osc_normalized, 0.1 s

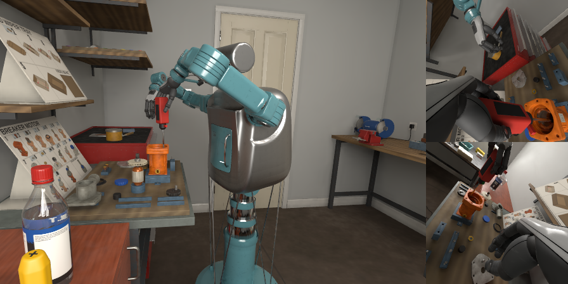R 361 -346 266, 1 0 -100, 65 76 1, 14, tips 15 33 124, 24 61 126, 6 61 125. L 380 -60 320, 32 13 -94, -32 95 2, 36, tips 12 -20 124, 22 -70 125, 5 -72 125. Base. Camera 644 979 392, -43 -88 -19, -90 43 3

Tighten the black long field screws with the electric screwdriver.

[0.000, 0.000, 0.000, 0.000, 0.000, 0.000, 0.71, 0.000, 0.000, 0.000, 0.000, 0.000, 0.000, 0.000, 0.000, 0.000, -0.013, 0.004, -0.017, 0.000, 0.003, -0.022, 0.56, 0.007, 0.001, 0.001, 0.000, 0.000, 0.000, 0.000, 0.000, 0.000, 0.000, 0.000, 0.000]
